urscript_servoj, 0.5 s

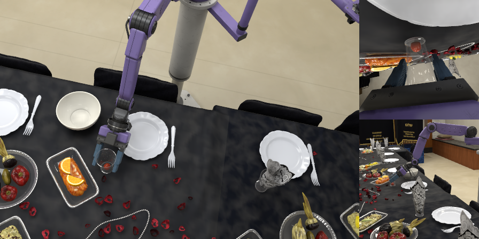R joints -6 -29 77 80 -4 -32 2, 616 361 798, 65 50 -58, -61 79 0, 59. Camera 784 768 1919, -37 -32 -87, -81 58 13
servoj([-0.1022, -0.5077, 1.3419, 1.4026, -0.0716, -0.5612, 0.0381])
rq_move(96)

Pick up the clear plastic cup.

servoj([-0.0874, -0.5225, 1.2472, 1.4859, -0.0606, -0.5586, 0.0362])
rq_move(112)
